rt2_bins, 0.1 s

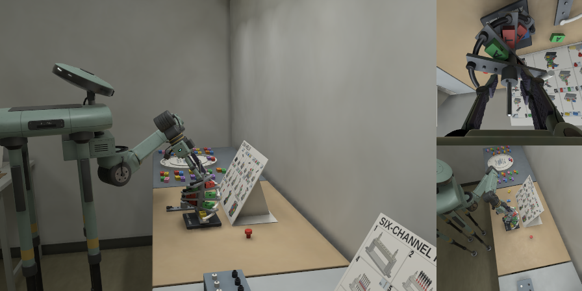R 522 -272 1059, 46 -26 -85, 49 87 0, 44. Base. Camera 38 -1697 1478, 36 91 -20, 93 -38 -2

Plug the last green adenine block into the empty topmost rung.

0 126 129 132 128 128 128 160 128 128 128
